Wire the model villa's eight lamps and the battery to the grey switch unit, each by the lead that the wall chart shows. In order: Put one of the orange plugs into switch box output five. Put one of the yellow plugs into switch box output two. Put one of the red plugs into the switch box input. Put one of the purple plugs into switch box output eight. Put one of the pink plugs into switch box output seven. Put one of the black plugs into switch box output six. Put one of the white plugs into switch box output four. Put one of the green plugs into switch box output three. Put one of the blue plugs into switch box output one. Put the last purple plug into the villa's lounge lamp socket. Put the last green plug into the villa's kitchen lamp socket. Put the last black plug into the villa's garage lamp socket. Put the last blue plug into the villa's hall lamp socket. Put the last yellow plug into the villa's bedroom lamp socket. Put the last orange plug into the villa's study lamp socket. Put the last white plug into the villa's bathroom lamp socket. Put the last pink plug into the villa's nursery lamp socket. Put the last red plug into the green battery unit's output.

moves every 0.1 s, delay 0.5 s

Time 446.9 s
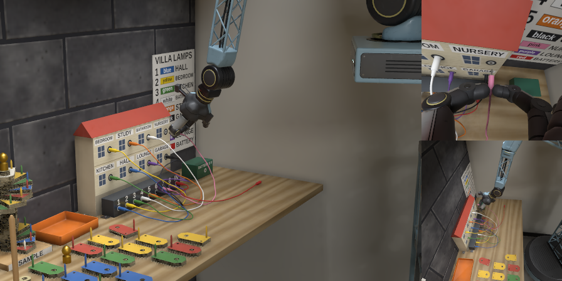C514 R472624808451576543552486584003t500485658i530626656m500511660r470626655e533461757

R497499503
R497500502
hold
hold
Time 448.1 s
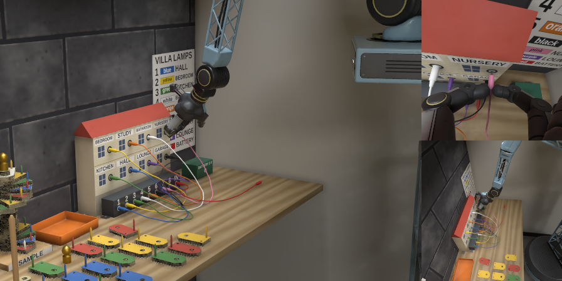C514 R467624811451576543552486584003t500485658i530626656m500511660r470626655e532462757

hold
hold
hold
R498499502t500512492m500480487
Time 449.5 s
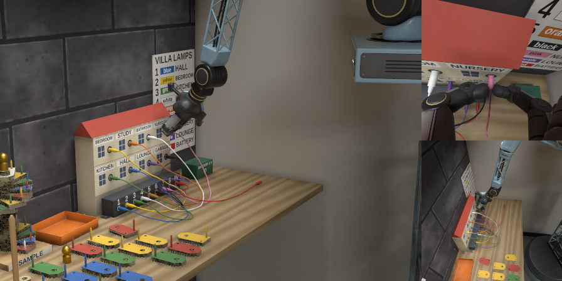C514 R467622811451576543552486584004t500484658i530626656m500511661r470626655e532460757

R545498499500532500500e473498456
R545498499500532499500e472502455
R543499499500532499500e473505457
R541504500501530499500
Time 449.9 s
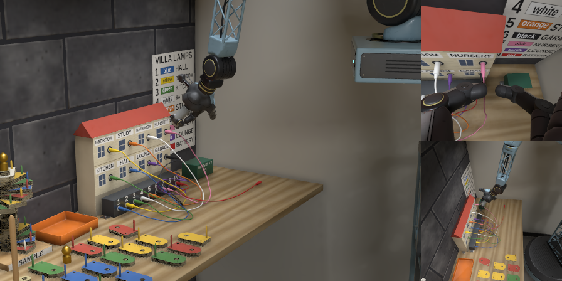C514 R481614808460576551568487572015t500479658i530625656m500517661r470626656e531450747

R538509500501529499500
R537518500501527499500
R535528500500526499500
R535541500500525499500
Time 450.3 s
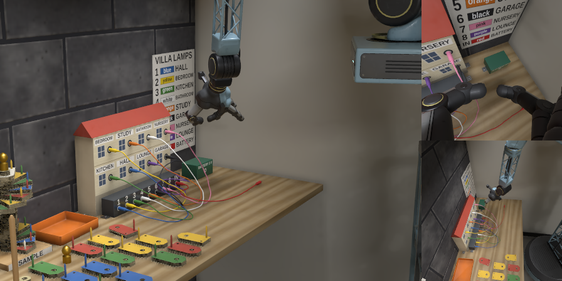C514 R499613808484577562592488538016t500479658i530625656m500518661r470625657e523449733

R531549501500522499500
R528556500500520499500
R525558500500518500500
R523557501500516500500
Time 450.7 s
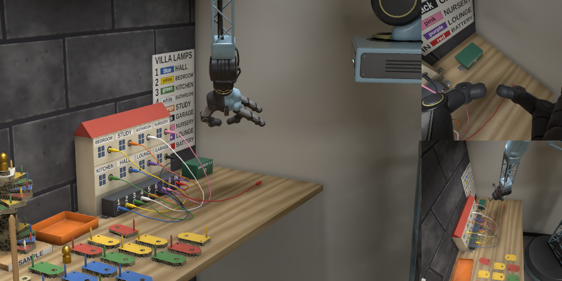C514 R515618808508576564599489501016t500479658i530625656m500518661r470625657e514458725

R521553500500515500500
R518544500500512500500
R513531500500508500500
R507517500500505501500
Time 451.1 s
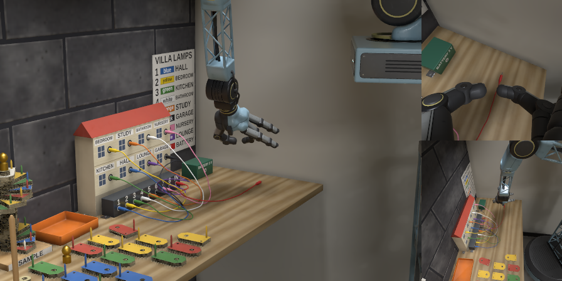C514 R527638808527576559595488471016t500479658i530625656m500518661r470625657e510478732

R502506500
hold
R500500500
hold
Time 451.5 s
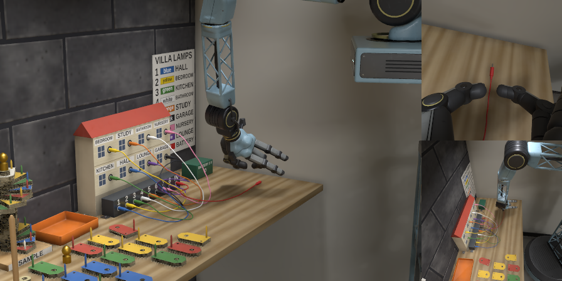C514 R536659808539576552587488452016t500479658i530625656m500518661r470625657e512495742

hold
R501502503
R503506506
R507511511
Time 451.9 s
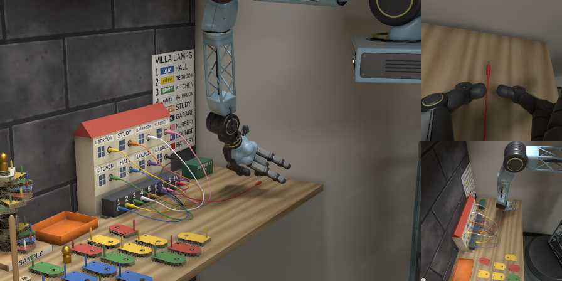C514 R537661808539576551586489451016t500479658i530625656m500518661r470625657e512496743

R509515516
R510518518500501500500
R509519516
R506516511
R503513506
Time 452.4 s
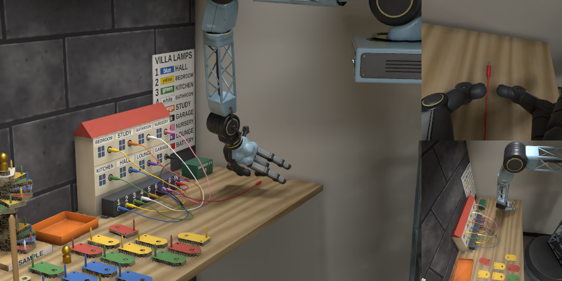C514 R537662810539576551586489451016t500479658i530625656m500518661r470625657e513499745

R500507502
hold
hold
Rt500503501m500496500
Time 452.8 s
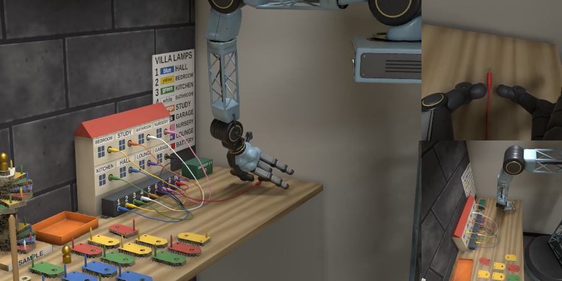C514 R541670816540576551586488450016t500479658i530625656m500518661r470625657e516506750

Rt500505501m500494500
hold
Rt500504500m500494499
Rt500504500m500494499
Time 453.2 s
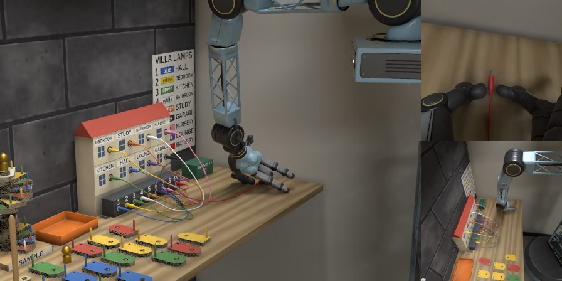C514 R541672817540576551586489450015t500480657i530625656m500518661r470625657e516508750

Rm500494500
Rt500501499i500499501m500496498
Rt500507495i500494505m500486491r500495505
Rt500513491i500493506m500477483r500493506
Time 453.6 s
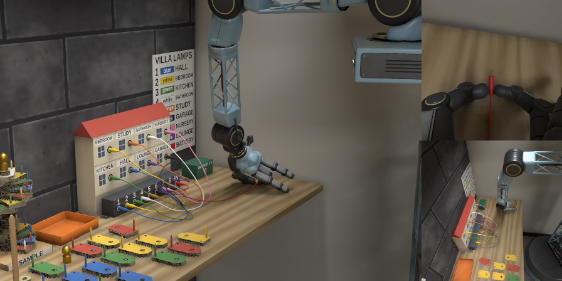C514 R541672817540576551586489450006t500484658i530625656m500513661r470625657e516508750

Rt500516489i500493506m500474480r500493506
Rt500518489i500492506m500473480r500490508
Ri500492506r500489509
Ri500492506r500489508
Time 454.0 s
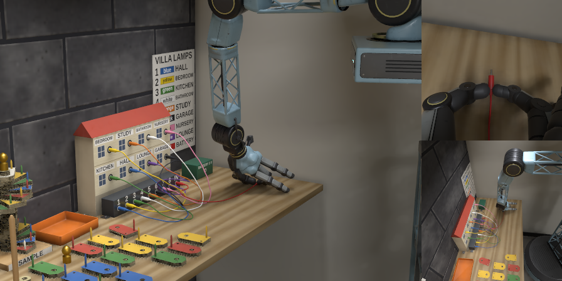C514 R541672817540576551586489450003t500484658i530625657m500511661r470625657e516508750

Rt500518488i500492505
Ri500492505r500490507
Ri500507494r500506495
Ri500515489m500472480r500510492
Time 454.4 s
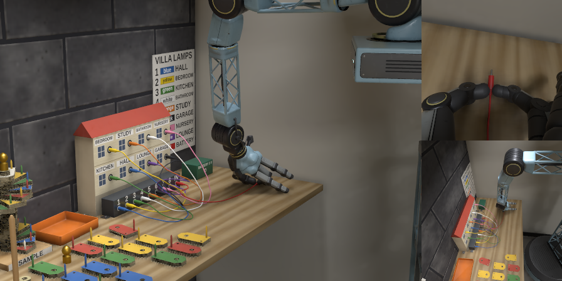C514 R542672817541576550586488450003t500484658i530616664m500511661r470619662e517508751

Rr500512489
Ri500511491r500511488
Ri500507494r500503497
Rr500499501
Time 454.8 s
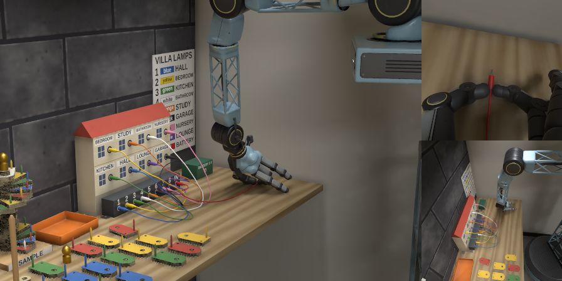C514 R542672817541576550586487450003t500485659i530606670m500511661r470617663e517507752

Rr500497503
hold
hold
hold
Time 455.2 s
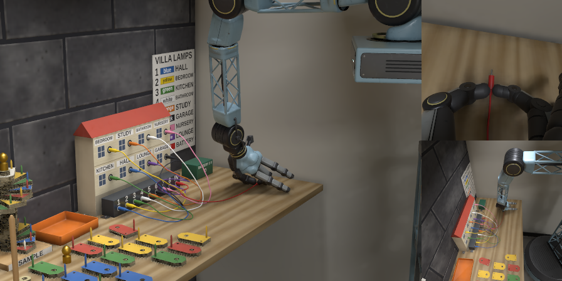C514 R541672817540576551586489450003t500485658i530622659m500511661r470628653e516508751

R499495497
R496488496500498500500
R490478498500490500500e485482475
R485473501500482499500e477485460
R485479502500481499500e476492455
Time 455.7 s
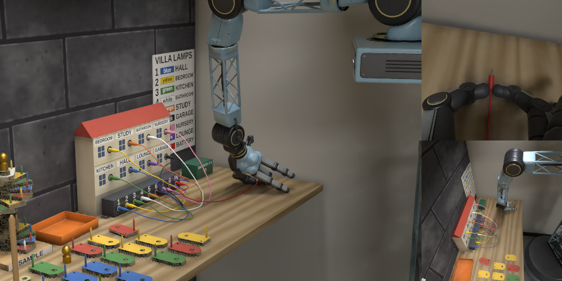C514 R541672817540576551586489450003t500485658i530626655m500511661r470624657e516508750

R488488504500484500500e480505460
R493494506500486500500
R493494506500487499500
R492495506500486499500e513487526
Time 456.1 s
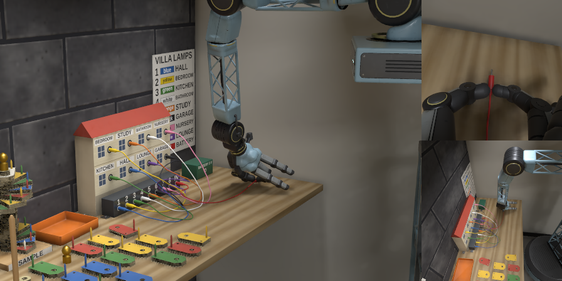C514 R539666817535576554590489458003t500485659i530626655m500511661r470624658e511502741

R489496507500483500500e525477546
R488496510500479501500e529479550
R486496511500477501500e527485543
R484497511500475500500e527490540
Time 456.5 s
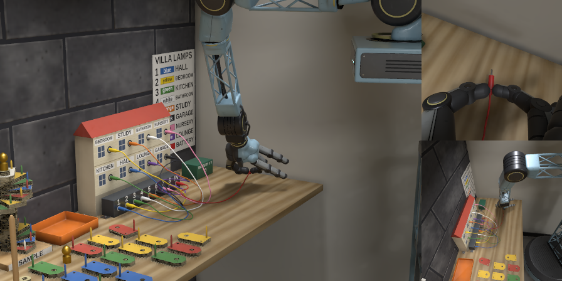C514 R534661819523576561597488479003t500485659i530626655m500511661r470624658e506502731

R482499513500473501500e528493539
R482501514500470501500e530496539
R481502515500468501500
R480505515500467501500
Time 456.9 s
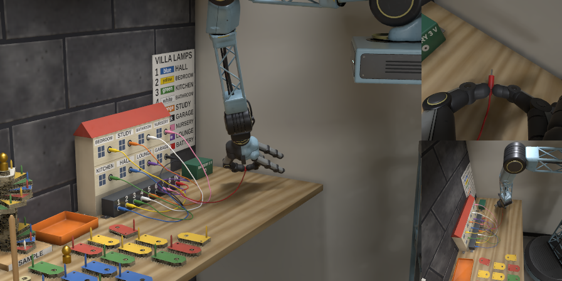C514 R530659822508576564599487504003t500485659i530626655m500511661r470624658e515495747

R480508516500467501500
R479512517500469501500
R477514519500471501500e541514539
R478514517500477501500
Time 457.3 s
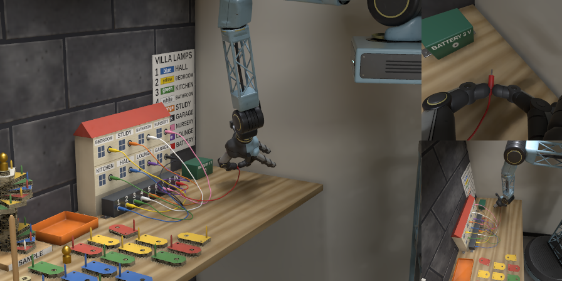C514 R521659827484576563590486540003t500485659i530626655m500511661r470624658e525494761

R483511514500487501500
R489507508
R494503504500499501500
hold
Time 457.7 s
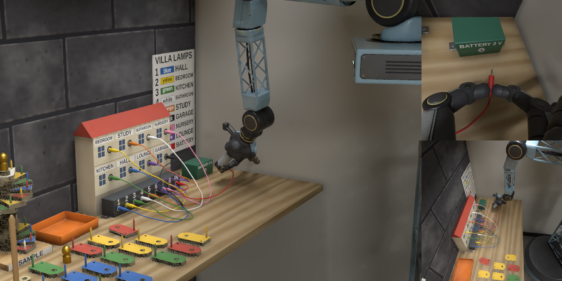C514 R512663832460576550565485574003t500485659i530626655m500511661r470624658e538498775

hold
hold
R495500501
R492500504
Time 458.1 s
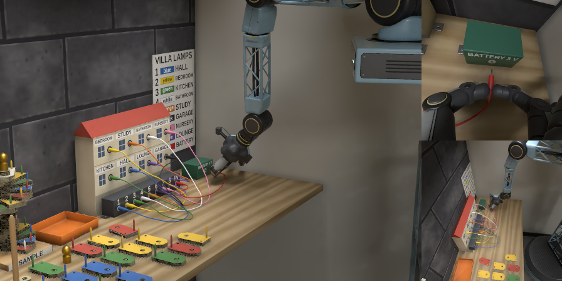C514 R506667837452576543552486584003t500485659i530626655m500511661r470624658e543502780

R491500505
R493499504
R494499503
R496499503
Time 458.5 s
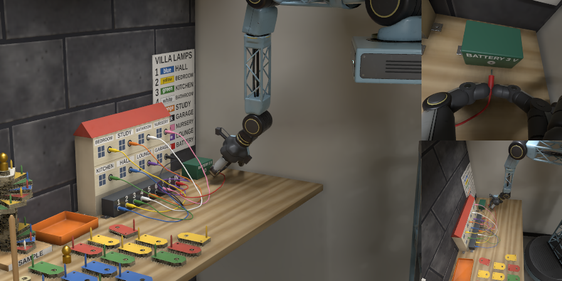C514 R506667837451576543552486584003t500485659i530626655m500511661r470624658e543503780

hold
hold
hold
R497499503
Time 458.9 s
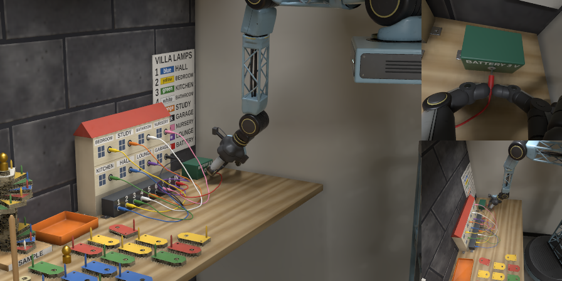C514 R502667839451576543552486584003t500485659i530626655m500511661r470624658e543503780

R494499505
R493499506
R493500506
R491499506
R490499506
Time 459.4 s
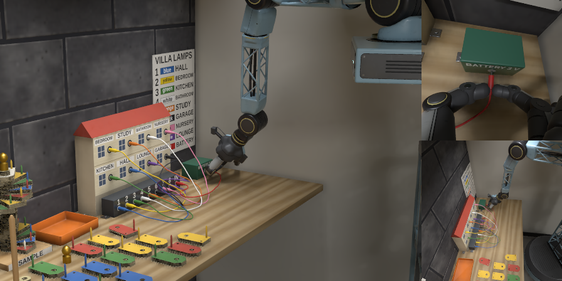C514 R502667839451576543552486584003t500485659i530626655m500511661r470624658e543503780

hold
hold
R493499505
hold
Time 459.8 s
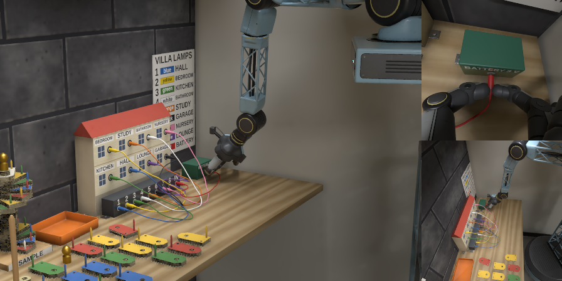C514 R501667840451576543552486584003t500485659i530626655m500511661r470624658e544504780

R493499506
hold
R492499506
R494499504
R495499504
R495500504
